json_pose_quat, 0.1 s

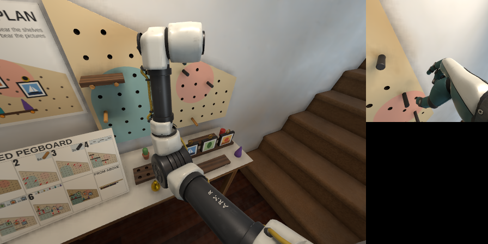R 626 -263 544, 64 -41 -65, 64 -19 74, 45, tips 15 6 124, 15 88 126, 6 44 74, -10 40 66, -21 39 60. Base. Head -24 31. Camera 135 -39 638, 71 -34 -61, -40 -91 5
{"arm": {"position": [0.626, -0.263, 0.544], "rotation": [0.382, 0.752, 0.510, 0.166], "gripper": 0.045, "thumb": [0.015, 0.006, 0.124], "index": [0.015, 0.088, 0.126], "middle": [0.006, 0.044, 0.074], "ring": [-0.010, 0.040, 0.066], "little": [-0.021, 0.039, 0.060]}, "base": [0.000, 0.000, 0.000], "head": [-0.416, 0.545]}

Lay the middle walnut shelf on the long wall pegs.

{"arm": {"position": [0.625, -0.258, 0.525], "rotation": [0.363, 0.760, 0.512, 0.170], "gripper": 0.044, "ring": [-0.010, 0.041, 0.066], "little": [-0.021, 0.039, 0.059]}, "base": [0.000, 0.000, -0.001], "head": [-0.419, 0.544]}
